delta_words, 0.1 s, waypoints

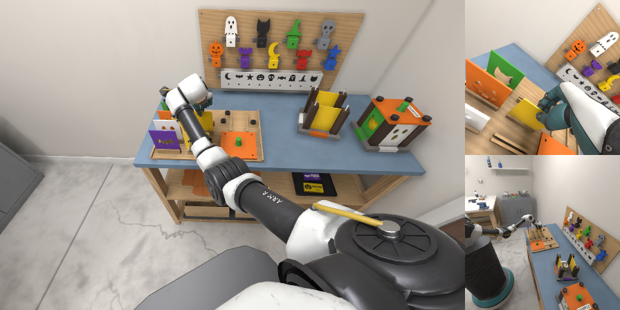R -128 508 642, -1 100 8, 0 -8 100, 0, tips 15 41 124, 22 53 125, 6 52 126, -9 40 59, -20 39 54. Base. Head -29 49. Camera 641, 1 78 63, 100 -2 0

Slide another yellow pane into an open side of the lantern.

R up 37 cw 1 open 1t505534481i497483492m498481489r500500500l501500500 B501499500 E500499
